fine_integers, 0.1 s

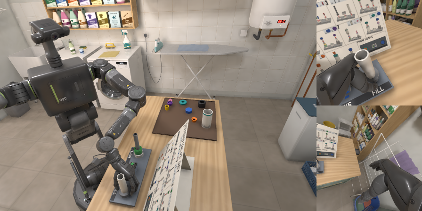R 544 -271 1319, 0 0 -100, 100 0 0, 96, tips 15 -12 123, 21 106 124, 4 106 125, -13 107 122, -28 104 102. L 596 21 890, 24 -31 -92, -78 -63 0, 59, tips 15 -10 125, 24 -84 125, 6 -84 125, -10 -40 66, -21 -39 59. Base. Camera 1071 -82 1654, -68 46 -57, 59 80 -6
54384,-27083,131870,-22213,-22208,5,9600,1494,-1204,12306,2112,10564,12424,394,10632,12533,-1255,10668,12163,-2815,10435,10223,59631,2091,89041,26324,-12598,5366,5904,1507,-979,12455,2390,-8380,12534,591,-8386,12494,-950,-3999,6645,-2103,-3873,5945,0,0,0

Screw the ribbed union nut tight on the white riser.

54411,-27175,131831,-22218,-22215,16,9600,1492,-1200,12307,2112,10562,12425,393,10631,12533,-1256,10666,12164,-2816,10434,10224,59472,1913,89016,28528,-8358,5797,5941,1494,-998,12455,2389,-8394,12535,590,-8400,12497,-952,-4002,6644,-2083,-3871,5957,3,1,-1
